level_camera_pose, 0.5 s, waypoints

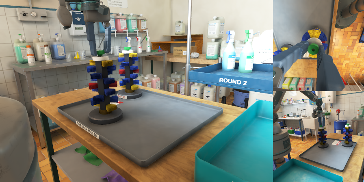R -148 41 668, 1 100 0, -89 1 -46, 31. Camera 303, -1 28 96, 100 4 0
R463510417501600500411501454031

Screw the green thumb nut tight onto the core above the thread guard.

R463510421500600501419499558027
